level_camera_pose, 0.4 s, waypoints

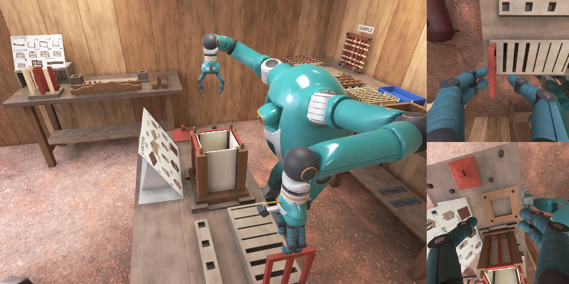R -15 475 1268, 0 100 -1, 100 0 5, 73, tips 0 -46 146, 12 45 146, -12 45 146. L 179 553 425, 1 100 0, -16 0 99, 34, tips 0 26 145, 12 -25 146, -12 -25 146. Base. Camera 766, 0 53 85, 100 1 0
R496619567500600499600500505073t500500500i500500500m500500500 L545638356501600500484500599034t500500500i500500500m500500500 B500500500

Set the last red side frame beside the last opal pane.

R496619567500600499600500505074t500500499 L545643353501600500479500598033
